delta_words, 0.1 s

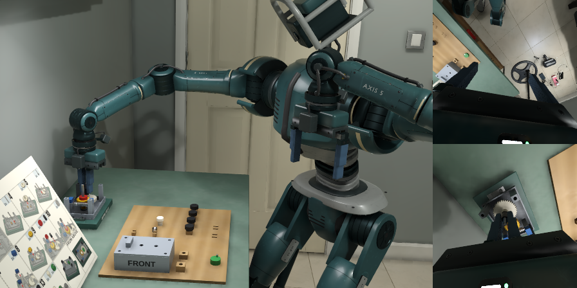R -367 594 1430, 0 100 0, 95 0 -32, 12. L 219 357 1026, 0 100 0, 60 0 -80, 110. Base. Camera 671, 1 30 95, 100 -3 0

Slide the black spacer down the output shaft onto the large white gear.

R down 1 open 15 L right 0 tipaway 0 B500500500
